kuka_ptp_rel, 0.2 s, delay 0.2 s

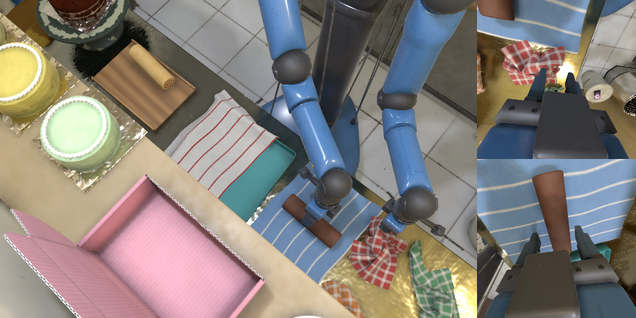R joints -49 38 52 -8 -85 -29, 485 209 907, 15 -3 -99, 97 -19 16, 70. L joints 30 4 107 0 -111 -131, 403 399 925, 0 0 -100, -98 20 0, 40. Torso joints 766. Base. Camera 769 198 2078, -25 -22 -94, -53 85 -5

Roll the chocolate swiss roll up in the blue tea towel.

R: PTP_REL {A1 0.01, A2 -0.78, A3 1.49, A4 0.33, A5 -0.86, A6 -0.14}
R: GRIP(40.2)
L: PTP_REL {A1 -0.41, A2 -0.46, A3 0.43, A4 -0.01, A5 0.05, A6 0.41}
